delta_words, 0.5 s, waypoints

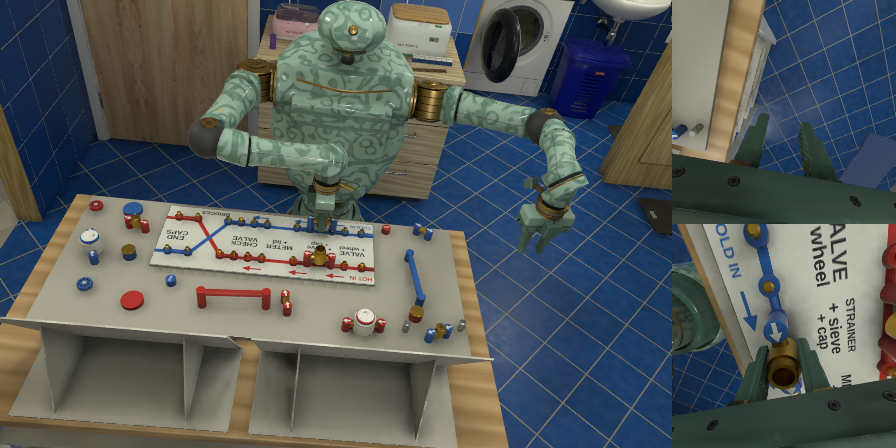R 69 987 1054, 0 100 1, -2 1 -100, 30. L 562 872 900, 1 100 1, 100 -1 8, 34. Base. Camera 1045, 7 68 73, 99 -11 0

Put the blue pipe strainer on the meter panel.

R down 19 tipaway 0 close 12 L right 0 B500501500
